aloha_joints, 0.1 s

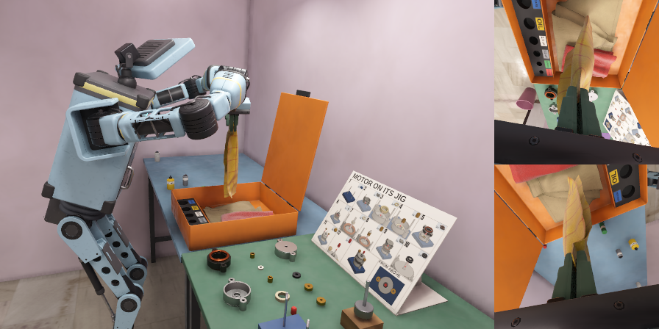R joints 120 33 -74 95 109 -91 -23, 481 -83 399, 2 36 -93, -100 0 -2, 3. L joints 126 24 -82 91 112 -83 -19, 478 16 401, 2 -36 -93, 100 0 2, 3. Torso joints 462. Base. Camera 291 -1415 642, 18 94 -28, 98 -17 5
[2.196, 0.419, -1.435, 1.592, 1.952, -1.454, -0.340, 0.02, 2.091, 0.568, -1.298, 1.662, 1.899, -1.580, -0.400, 0.03, 0.462, 0.000, 0.000, 0.000]

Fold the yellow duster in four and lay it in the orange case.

[2.184, 0.461, -1.443, 1.699, 1.936, -1.387, -0.231, 0.00, 2.078, 0.573, -1.304, 1.698, 1.905, -1.600, -0.432, 0.02, 0.463, 0.000, 0.000, 0.000]
